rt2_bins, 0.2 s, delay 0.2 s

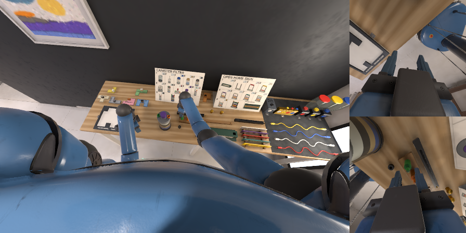R 556 2 114, 0 0 -100, 94 -35 0, 38. L 362 306 201, 0 0 -100, -78 -62 0, 56. Base. Camera 93 8 947, 46 6 -89, 13 -99 0

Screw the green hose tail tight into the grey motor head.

0 128 129 110 128 128 128 153 128 128 128 128 128 128 104 128 128 128
